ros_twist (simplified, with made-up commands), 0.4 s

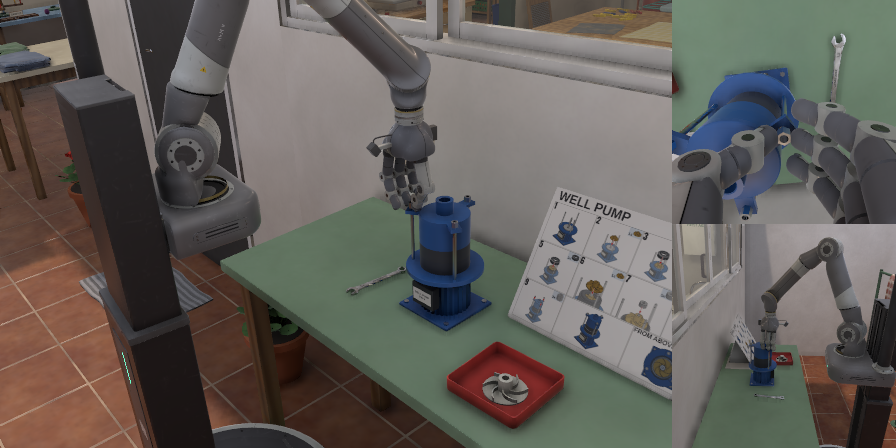R 471 -174 263, 0 0 -100, 6 100 0, 11, tips 0 -18 176, 30 15 178, 0 16 179, -30 14 178. Camera -330 -1245 891, 44 78 -45, 85 -53 -8

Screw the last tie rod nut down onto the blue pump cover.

twist: {linear: {x: 0.001, y: 0.000, z: 0.001}, angular: {x: 0.00, y: 0.00, z: -1.98}}
gripper: {position: 0.000}
thumb: {thumb_x: 0.000, thumb_y: 0.005, thumb_z: -0.003}
index: {index_x: 0.000, index_y: -0.003, index_z: -0.001}
middle: {middle_x: 0.000, middle_y: -0.006, middle_z: -0.001}
ring: {ring_x: 0.000, ring_y: -0.003, ring_z: -0.002}
